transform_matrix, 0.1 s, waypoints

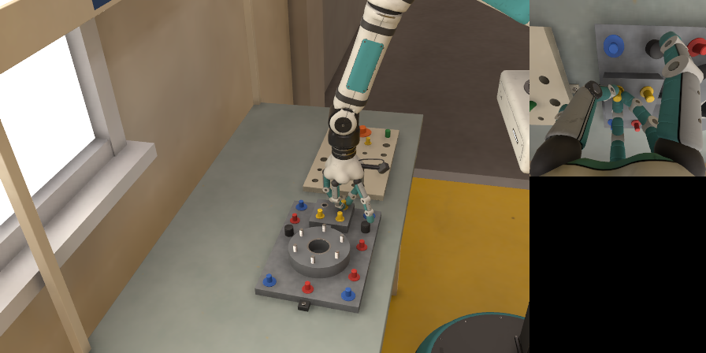R 520 10 61, 0 0 -100, 86 50 0, 7, tips 0 -11 146, 89 -29 145, 7 9 146, -7 10 146, -89 -29 145. Base. Camera 438 1168 942, 20 -80 -56, -98 -19 -8
matrix: -0.504 0.864 -0.003 0.520 0.864 0.504 -0.004 0.010 -0.002 -0.004 -1.000 0.061; gripper: 0.007; thumb: 0.000 -0.011 0.146; index: 0.089 -0.029 0.145; middle: 0.007 0.009 0.146; ring: -0.007 0.010 0.146; little: -0.089 -0.029 0.145
base: 0.000 0.000 0.000

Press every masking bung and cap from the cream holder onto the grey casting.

matrix: -0.505 0.863 -0.007 0.520 0.863 0.505 -0.004 0.010 0.000 -0.008 -1.000 0.062; gripper: 0.008; thumb: 0.000 -0.012 0.146; index: 0.090 -0.029 0.145; middle: 0.007 0.010 0.146; ring: -0.007 0.011 0.146
